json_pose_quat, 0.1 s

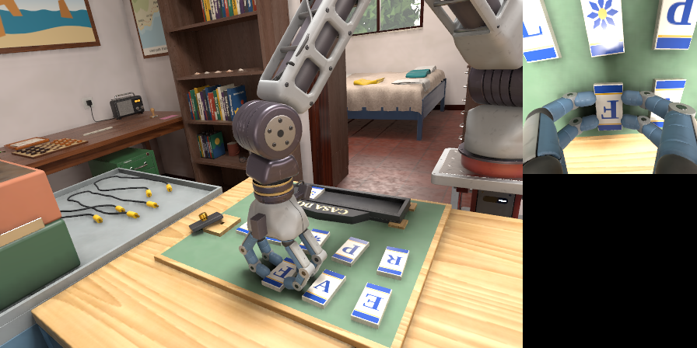R 839 -269 11, 0 0 -100, 6 100 0, 30, tips 18 -24 130, 18 22 129, -18 23 130, -18 -23 129. Base. Camera 1200 -5 369, -73 -58 -36, -58 81 -12
{"arm": {"position": [0.839, -0.269, 0.011], "rotation": [0.001, 0.028, 1.000, 0.000], "gripper": 0.030, "thumb": [0.018, -0.024, 0.130], "index": [0.018, 0.022, 0.129], "middle": [-0.018, 0.023, 0.130], "ring": [-0.018, -0.023, 0.129]}, "base": [0.000, 0.000, 0.000]}

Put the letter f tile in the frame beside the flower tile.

{"arm": {"position": [0.839, -0.269, 0.015], "gripper": 0.015, "thumb": [0.018, -0.017, 0.127], "index": [0.018, 0.009, 0.124], "middle": [-0.018, 0.009, 0.124], "ring": [-0.018, -0.010, 0.124]}}
